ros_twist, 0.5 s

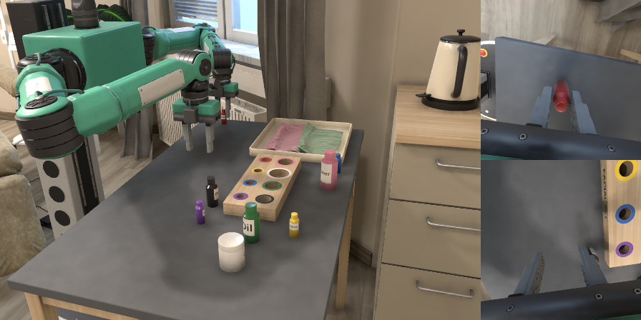R 485 -206 933, 0 1 -100, 100 -1 0, 46. L 354 327 840, -1 0 -100, 100 0 -1, 25. Base. Camera 916 -1163 1355, -29 87 -41, 95 30 -4

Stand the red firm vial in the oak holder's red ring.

right_twist: {linear: {x: 0.000, y: 0.000, z: 0.000}, angular: {x: 0.00, y: 0.00, z: 0.00}}
right_gripper: {position: 0.046}
left_twist: {linear: {x: 0.001, y: 0.000, z: 0.000}, angular: {x: -0.01, y: 0.00, z: 0.00}}
left_gripper: {position: 0.015}
cmd_vel: {linear: {x: 0.000, y: 0.000}, angular: {z: 0.000}}
